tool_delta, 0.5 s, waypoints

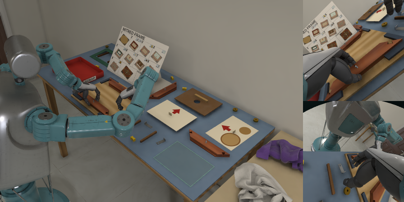R -114 890 1176, -1 100 0, -99 -1 15, 56, tips 15 11 124, 21 82 126, 4 82 125. L -319 942 1311, 10 99 -2, -75 6 -65, 35, tips 15 -22 124, 20 -73 125, 4 -72 125. Base. Camera 973, 0 58 81, 100 0 0

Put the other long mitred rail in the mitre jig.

R498569507501500415502t500499500i500501500m500501500 L501501495499500499511t500508500i500492500m500493500 B500500500
